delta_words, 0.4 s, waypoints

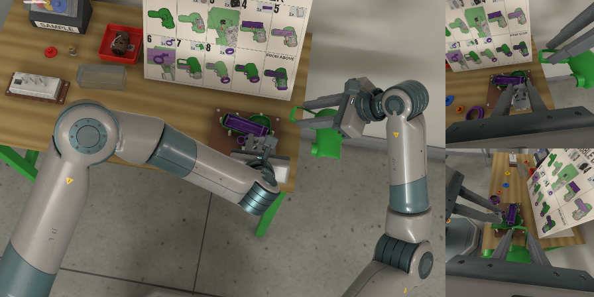R 210 993 464, -60 77 24, 37 0 93, 41. L 103 1036 412, 11 71 70, 99 0 -15, 37. Base. Camera 1150, 1 94 35, 100 -1 0

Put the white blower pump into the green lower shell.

R right 0 close 10 L right 1 down 25 away 9 tipaway 0 close 10
